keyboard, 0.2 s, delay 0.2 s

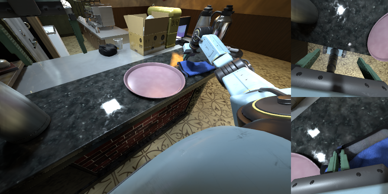R 299 320 731, -5 86 51, 100 0 10, 8. L -221 99 253, 0 100 0, 82 0 57, 110. Camera 1397, 0 71 70, 100 0 0

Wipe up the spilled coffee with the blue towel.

R> a21 r3 s22 x2
